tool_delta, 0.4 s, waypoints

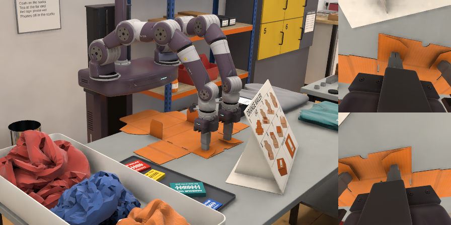R 161 709 1562, 1 100 0, -69 1 -73, 0. L 260 709 1664, 0 100 1, -69 0 -72, 0. Base. Camera 731, 1 34 94, 100 -3 0

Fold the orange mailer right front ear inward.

R500503498500500500501 L500500509500500500505 B500500500
